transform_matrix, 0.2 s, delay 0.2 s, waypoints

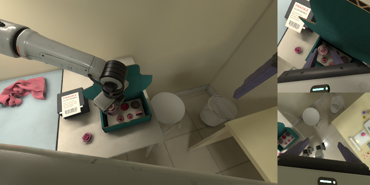R 313 -276 319, 13 -6 -99, -42 -91 0, 128. L 386 168 78, 12 26 -96, 89 -45 -1, 52. Base. Head 7 55. Camera 142 9 565, 57 7 -82, 13 -99 0
right matrix: 0.897 -0.424 0.125 0.313 -0.420 -0.906 -0.057 -0.276 0.138 -0.001 -0.991 0.319; gripper: 0.128
left matrix: 0.437 0.891 0.120 0.386 0.853 -0.453 0.258 0.168 0.284 -0.010 -0.959 0.078; gripper: 0.052
base: 0.000 0.000 0.000
head: 0.127 0.962

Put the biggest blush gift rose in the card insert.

right matrix: 0.898 -0.424 0.122 0.312 -0.422 -0.906 -0.045 -0.277 0.129 -0.011 -0.992 0.319
left matrix: 0.439 0.889 0.127 0.390 0.854 -0.457 0.249 0.164 0.280 -0.001 -0.960 0.068; gripper: 0.049
head: 0.122 0.959
